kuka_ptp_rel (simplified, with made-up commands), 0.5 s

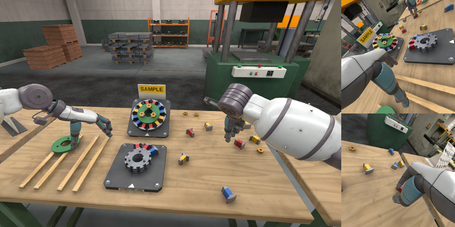R joints 96 43 -65 105 38 -105 91, 791 -224 69, -1 2 -100, 74 -67 -2, 13, tips 22 34 153, 23 82 155, 9 54 93. L joints 131 71 -109 101 109 -46 -29, 721 369 77, 1 -1 -100, -64 76 -1, 119, tips 21 14 152, 30 -128 154, 5 -130 154. Torso joints 397. Base. Head 4 32. Camera 238 6 520, 85 6 -53, 7 -100 0

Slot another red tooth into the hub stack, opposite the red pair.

R: PTP_REL {A1 -0.85, A2 -0.12, A3 1.00, A4 -3.64, A5 -0.87, A6 -3.55, A7 5.91}
R: GRIP(13.2)
L: PTP_REL {A1 -0.13, A2 -0.02, A3 -0.06, A4 -0.03, A5 0.00, A6 0.11, A7 -0.06}
SET_torso({t1 1.1})
